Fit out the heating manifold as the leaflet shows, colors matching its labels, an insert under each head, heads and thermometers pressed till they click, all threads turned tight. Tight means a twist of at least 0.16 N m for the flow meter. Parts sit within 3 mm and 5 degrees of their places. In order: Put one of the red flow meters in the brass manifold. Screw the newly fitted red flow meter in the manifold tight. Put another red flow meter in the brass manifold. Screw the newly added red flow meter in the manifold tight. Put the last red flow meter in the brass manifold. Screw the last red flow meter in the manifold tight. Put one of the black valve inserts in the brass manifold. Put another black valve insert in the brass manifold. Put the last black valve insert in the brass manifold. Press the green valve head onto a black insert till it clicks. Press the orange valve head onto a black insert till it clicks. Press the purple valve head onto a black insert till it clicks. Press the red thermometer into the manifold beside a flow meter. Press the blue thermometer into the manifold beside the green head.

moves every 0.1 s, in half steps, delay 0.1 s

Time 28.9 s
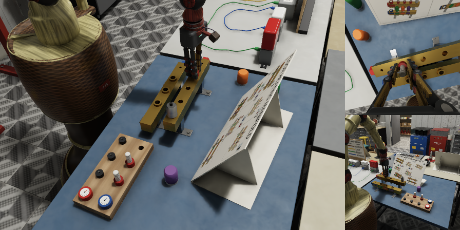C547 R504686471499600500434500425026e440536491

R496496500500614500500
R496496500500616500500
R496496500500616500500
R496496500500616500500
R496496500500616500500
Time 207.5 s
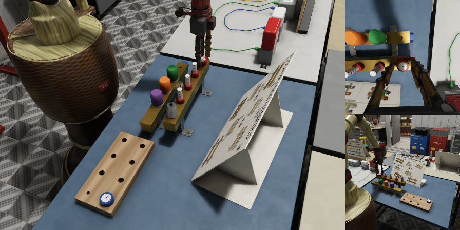C547 R511684488499600501539499592054e441536499

R473412468
R456430446
R442464427
R433492412
R429510406
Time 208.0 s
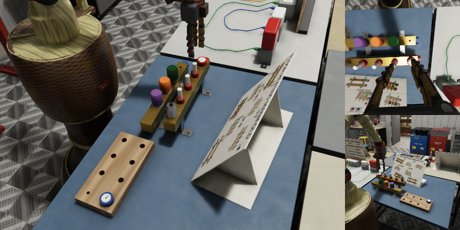C547 R503668478500600501539499592054e428527497

R428516404
R428516404498502502500
R428518402
R430518402
R432520400
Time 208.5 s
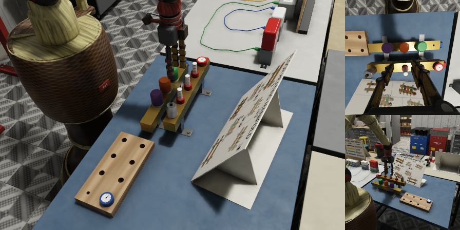C547 R486671454500600502539498592054e421526487

R432520400
R432520398
R434518398
R436518398
R438518397
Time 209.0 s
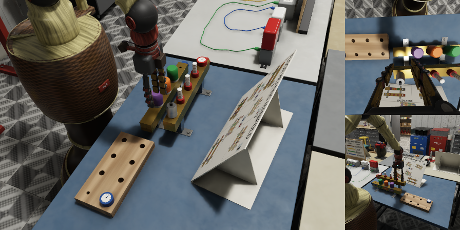C547 R469677429500600502539498592054e418529474

R438520397496502502500
R440520395
R440522397
R442522395
R444524397
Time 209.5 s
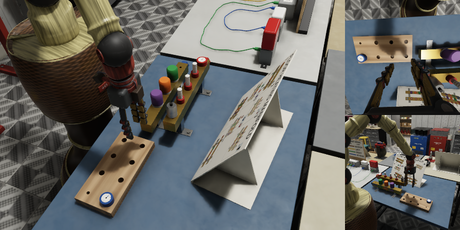C547 R455682402500600502540499592054e414535459

R446526395
R446528397
R450532400498502500500
R454536404
R461536417
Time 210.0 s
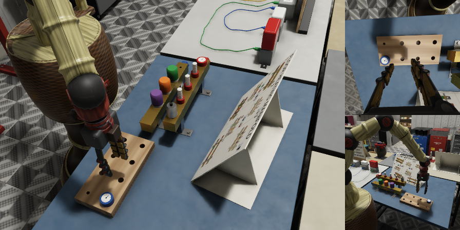C547 R441690376500600502541498591054e410545442

R469534435
R481532462
R491526483
R498516496
R500506500
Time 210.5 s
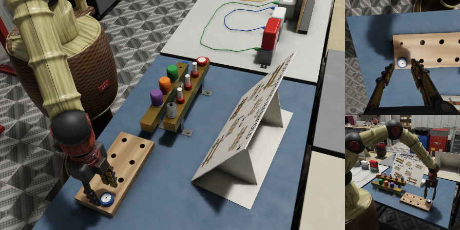C547 R435699361500600502541498591054e408556431

R500500502
hold
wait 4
R502496504
R502496506
hold
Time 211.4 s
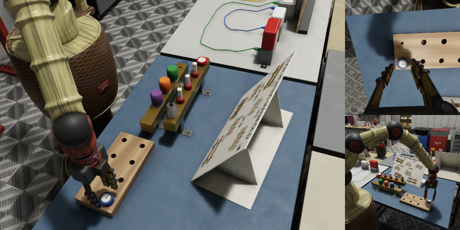C547 R435700361500600501541499591054e408556430

hold
hold
R500510502
R500524504
R498532504
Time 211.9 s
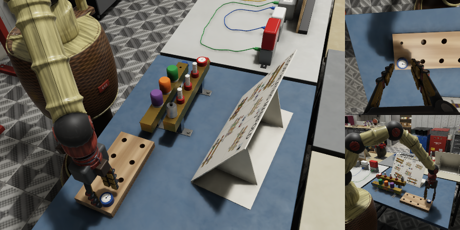C547 R435702362500600501541499591054e409557430

R500526502
R500514502
hold
hold
hold
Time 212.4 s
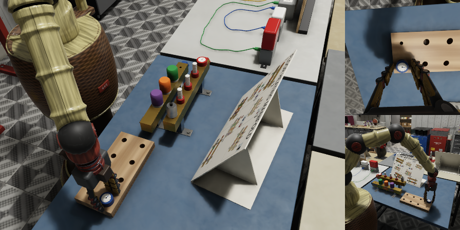C547 R435707362500600501541499591054e409560428

hold
R498496502500500500460
R498496502500500500460
R500496502498500500460
hold
R500496504500500500460
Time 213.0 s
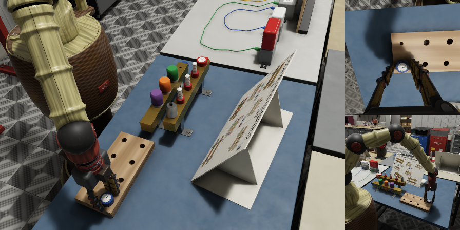C547 R435707362500600501541499591048e409560428

R500496502500500500460
hold
hold
hold
hold
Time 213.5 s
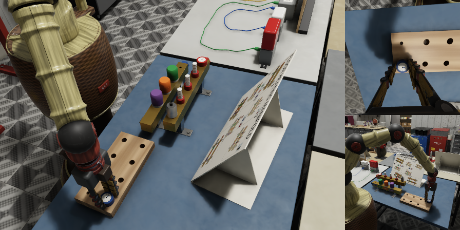C547 R435707362500600501541499591038e409560428

R500494504
R498478504
R500460506
R505440516
R513432535
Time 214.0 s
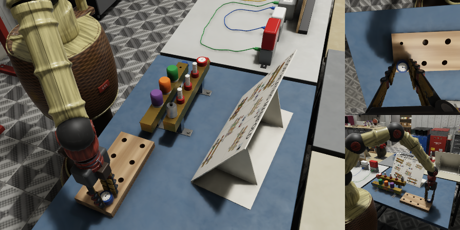C547 R435704362500600500541500591037e409558430

R525432562
R535440585
R542452602
R544458606
R541466610
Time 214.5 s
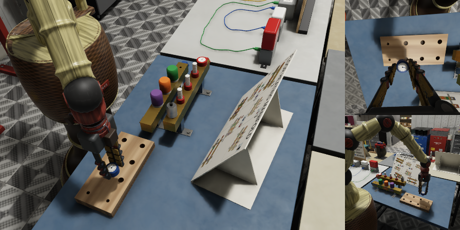C547 R442689378500600499541501591037e410543444

R543468608502498500500
R543470610
R545472610
R545474612
R545476612
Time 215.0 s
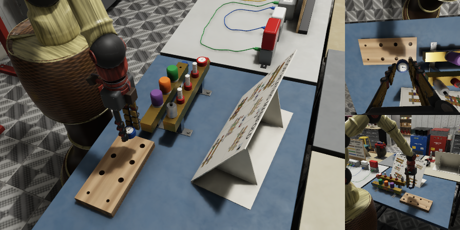C547 R453681405499600499540501592037e413533462

R545478612
R545480612504498498500
R545480612
R543482610
R545484610
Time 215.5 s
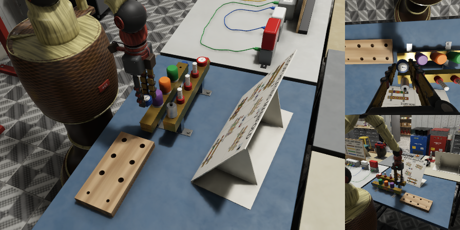C547 R465676433499600500540501592037e414527479

R545486612
R545488612
R543492612
R543496612
R543500612
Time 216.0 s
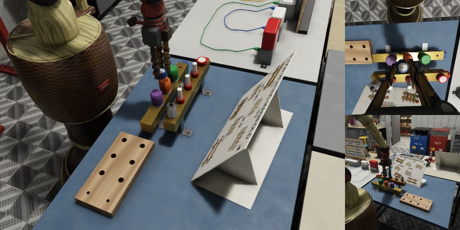C547 R476673462499600499539501592037e416524492

R545508610504498498500
R543518608
R538534595
R532544581
R522552556
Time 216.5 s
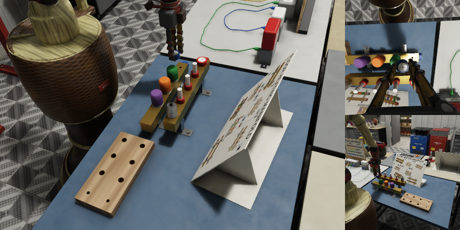C547 R487676487499600500539501592037e423526501

R513550533
R503542514
R500528504
R500512500
R498502500500500500500
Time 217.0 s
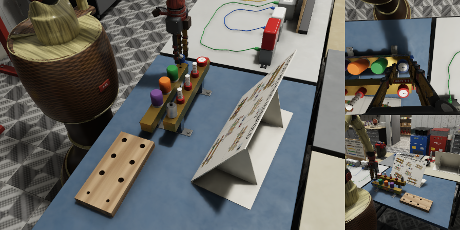C547 R491689497499600501539500592037e433532504

hold
R498498500
hold
hold
hold
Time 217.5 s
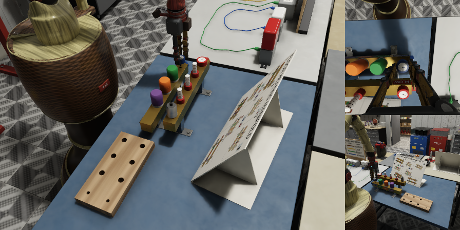C547 R491690497499600501539500592037e433533504

hold
hold
R496496498
R494496496
hold
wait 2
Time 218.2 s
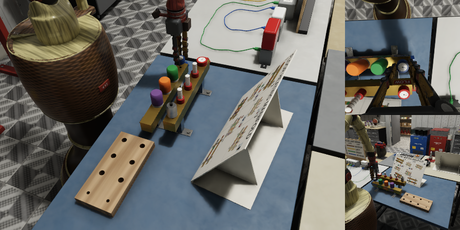C547 R491690497499600501539500592037e433533503

R498498500
R498500500
R496504500
R496506500
R496508500
R498508500
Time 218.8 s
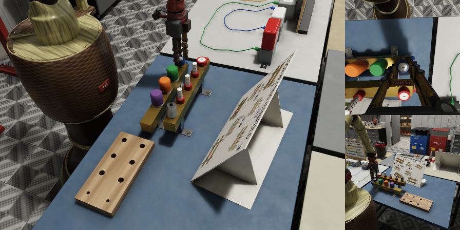C547 R491691497499600501539500592037e434533503

R498510500
R498508500
R496508500
R496510500
hold
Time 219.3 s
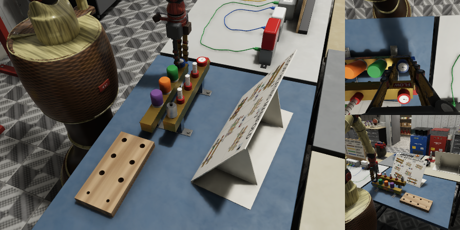C547 R491694497499600501539500592037e436535503

hold
hold
R496498500
R496500500
R496508500
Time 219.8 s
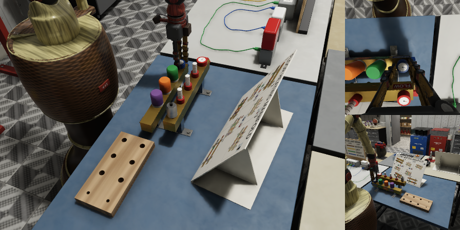C547 R491695497499600501539500592037e437536503

R496518500
R496520500
R496520500
R496514500
R496512500
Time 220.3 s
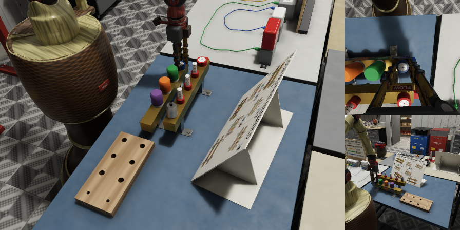C547 R491697497499600501539500592037e438537503

R496508500
R496502500
hold
hold
R496498500
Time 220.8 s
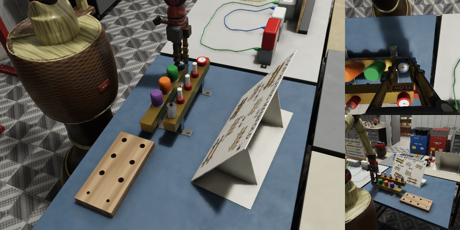C547 R491697497499600501539500592037e438537503

R496494500
hold
hold
R496494500500500500514
hold
hold
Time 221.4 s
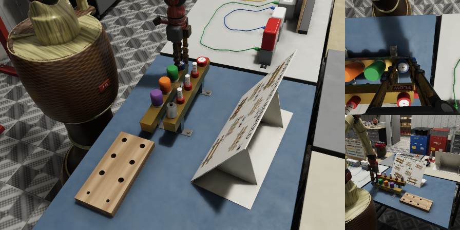C547 R491697497499600501539500592037e438537503

hold
hold
hold
R498488500
R498470500
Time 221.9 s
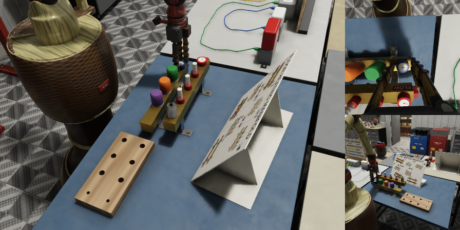C547 R491696497499600501539500592052e437536503

R498442500
R496412500
R486392505
R469386512
R450398520
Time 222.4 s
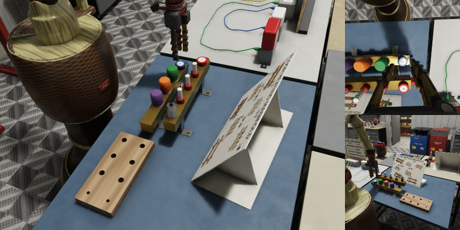C547 R490680497500600500539500592052e426527504

R432416527
R425440530
R434460527
R450476520
R465488513
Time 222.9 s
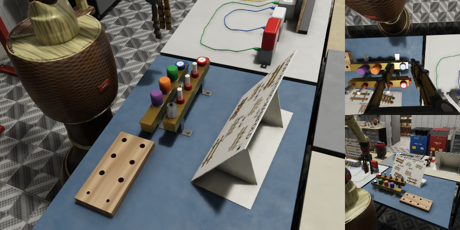C547 R475661504501600500539500592051e402517508

R477492508
hold
hold
hold
hold
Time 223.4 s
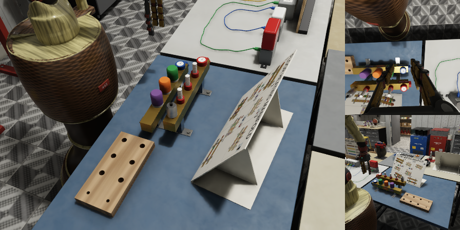C547 R470660506499600500539500592051e397516509

hold
hold
hold
hold
hold
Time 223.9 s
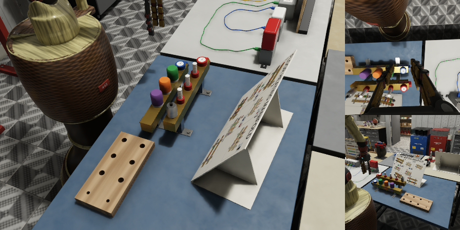C547 R470660506499600500539500592051e397516509

hold
hold
hold
hold
hold
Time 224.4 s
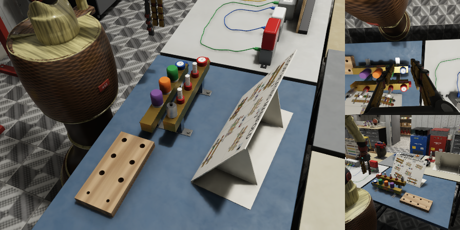C547 R470660506499600500539500592051e397516509

done
